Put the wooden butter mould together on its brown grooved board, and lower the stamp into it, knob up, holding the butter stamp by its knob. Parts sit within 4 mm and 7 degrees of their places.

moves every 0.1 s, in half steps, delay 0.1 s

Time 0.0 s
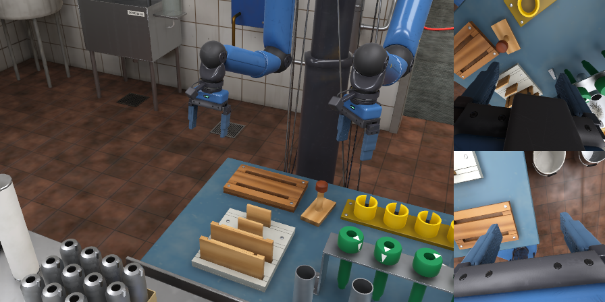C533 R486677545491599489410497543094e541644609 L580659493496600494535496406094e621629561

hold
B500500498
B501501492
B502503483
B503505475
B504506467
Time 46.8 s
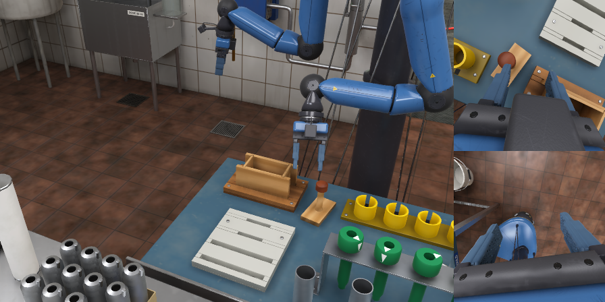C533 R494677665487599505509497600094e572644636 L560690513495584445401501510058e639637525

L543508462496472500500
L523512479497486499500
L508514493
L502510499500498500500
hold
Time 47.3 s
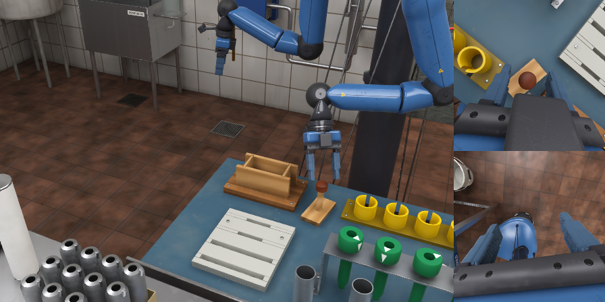C533 R494677665487599505509497600094e572644636 L568693506505582443400500492058e644635530

hold
L499502498498500501500
L497508499
L498522501
L500534500
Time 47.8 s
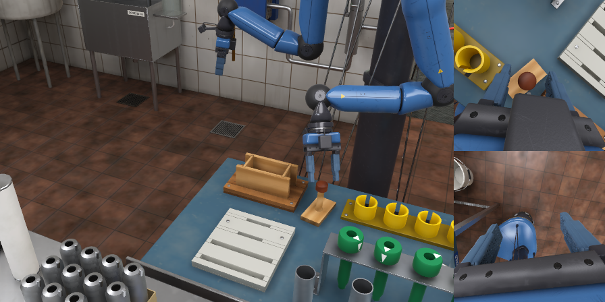C533 R494677665487599505509497600094e572644636 L568695506505582443400500492058e644635530

L502536499
L500534500
L500524500
L500514500500500500460
L500506500500500500460
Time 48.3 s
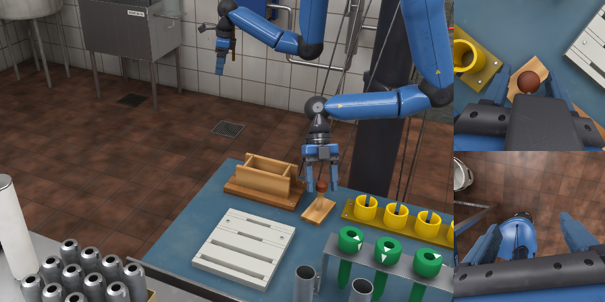C533 R494677665487599505509497600094e572644636 L568703506505582443400500491058e642636530

L500500500500502500460
hold
L500500500500500500460
L500500500500500500490
L500498500500500500490
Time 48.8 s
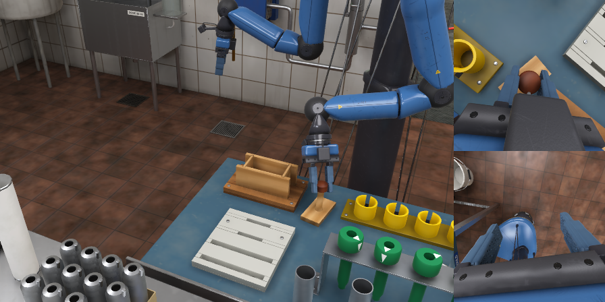C533 R494677665487599505509497600094e572644636 L568704506504582443400500492033e642636530

L500492500500500500490
L500480500
L501456502
L496430505500504500500
L486412511500516500500
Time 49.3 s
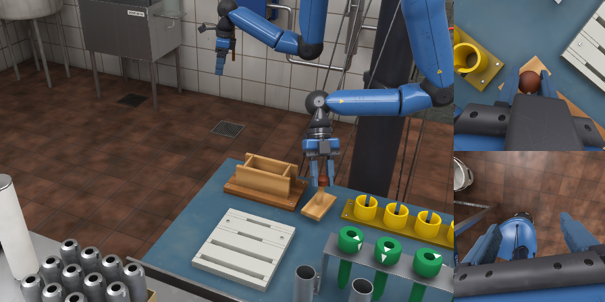C533 R494677665487599505509497600094e572644636 L567694506503582443400500494033e644635530

L472406519499528498500
L457420529497542499500
L443440537498554501500
L437464543500560500500
L436486546500562500500
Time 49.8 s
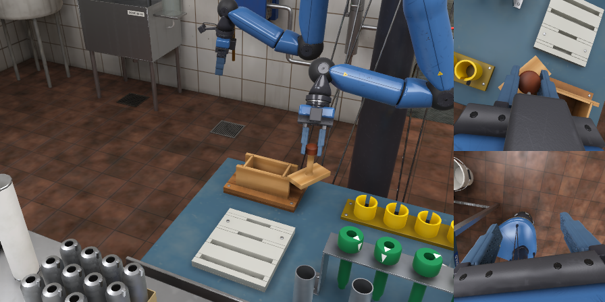C533 R494677665487599505509497600094e572644636 L556676513483582445405500530033e643635524

L437496547500562500500
L437500550500562500500
L437500550500564500500
L440500548500564500500
L445500548503558501500
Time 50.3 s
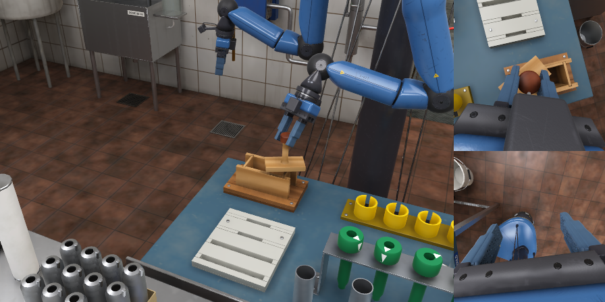C533 R494677665487599505509497600094e572644636 L539675527455582464439501579033e641635522

L451500543503552501500
L463504532500540500500
L477510521500526500500
L490512511500514500500
L497512502
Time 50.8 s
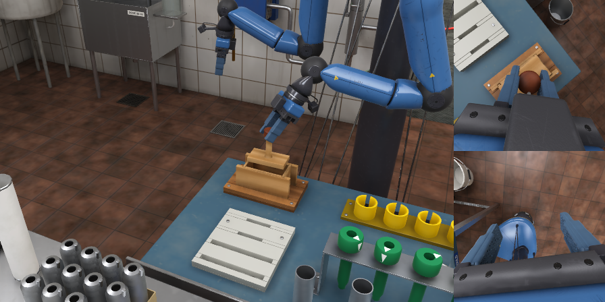C533 R494677665487599505509497600094e572644636 L529676536445582484473500596033e638637526

L500508500
hold
hold
L500504500
L500510500
L500512500
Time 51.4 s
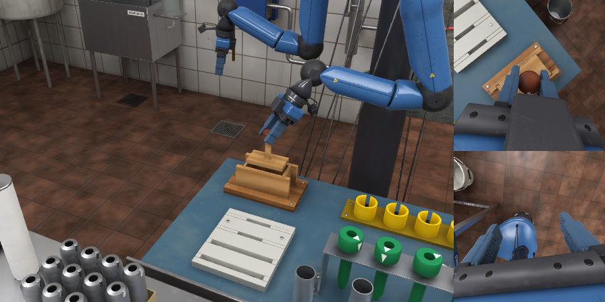C533 R494677665487599505509497600094e572644636 L528679536445582484474500596033e638637527

L502512499
L502516499
L500520500
L500526500
L500534500
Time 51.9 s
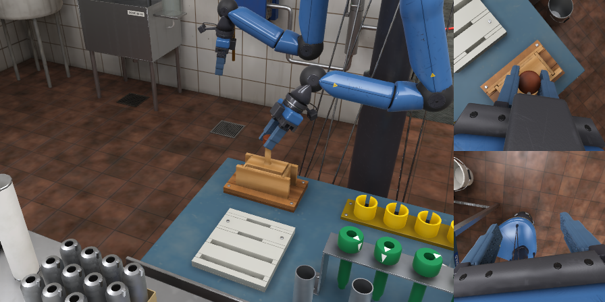C533 R494677665487599505509497600094e572644636 L528683536445582484474500596033e639637527

L500540500
L500542500
L503542501502500499500
L503538501
L500526500
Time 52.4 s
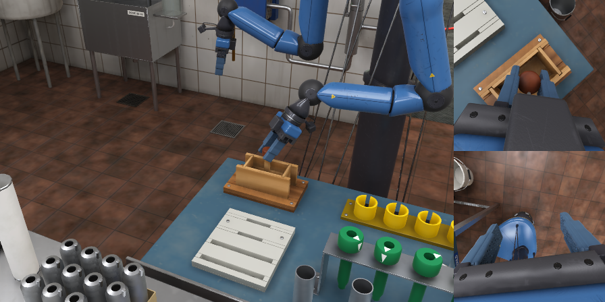C533 R494677665487599505509497600094e572644636 L528695536445582485474500596033e638637527

L500516500
hold
L500502500
hold
hold
L500502500500500500525
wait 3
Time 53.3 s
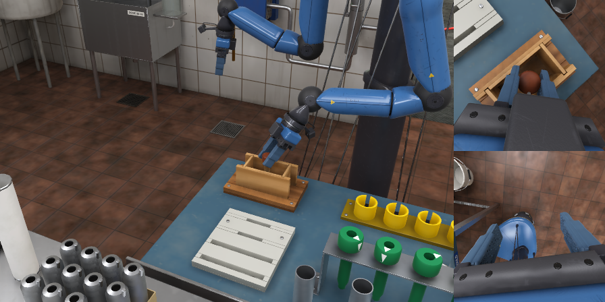C533 R494677665487599505509497600094e572644636 L528698536445582485474500596033e638637527

hold
hold
hold
hold
L500496500
L500492500
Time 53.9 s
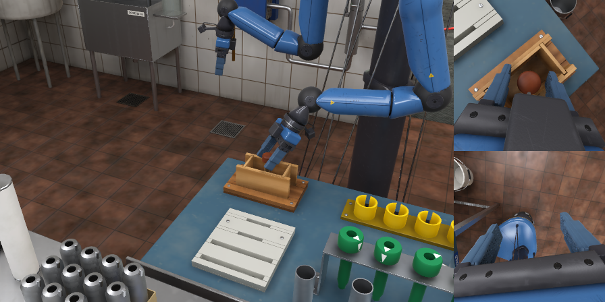C533 R494677665487599505509497600094e572644636 L528698536445582485474500596058e638637527

L504478500
L511456503
L520442506500500500536
L530434507
L536432509
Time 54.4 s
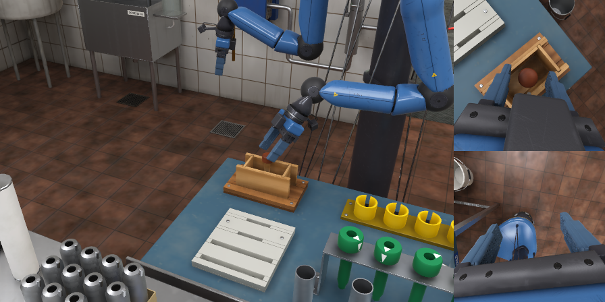C533 R494677665487599505509497600094e572644636 L532688537445582485474500596058e642635524

L537438510
L529454508
L516472504
L508488502
L503496501
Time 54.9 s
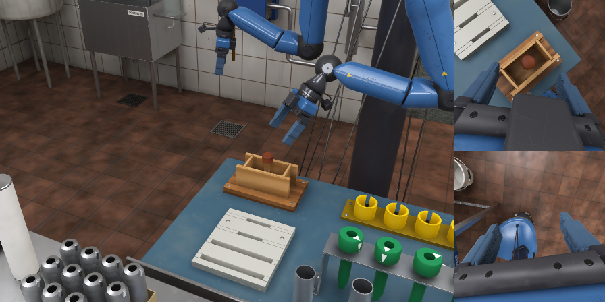C533 R494677665487599505509497600094e572644636 L539675539445582485474500596094e646632518

hold
hold
hold
hold
hold
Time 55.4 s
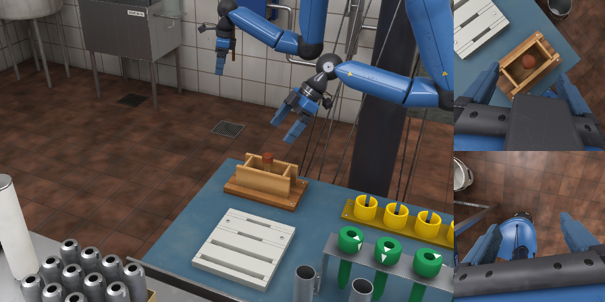C533 R494677665487599505509497600094e572644636 L539675539445582485474500596094e646632518

hold
hold
hold
hold
hold
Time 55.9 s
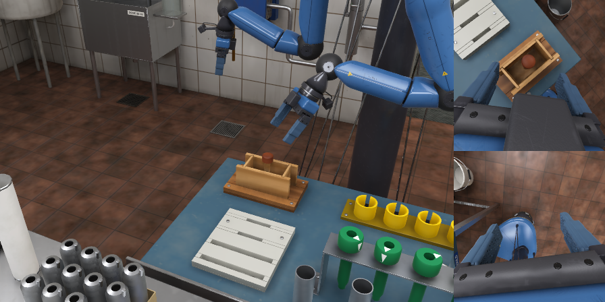C533 R494677665487599505509497600094e572644636 L539675539445582485474500596094e646632518

done
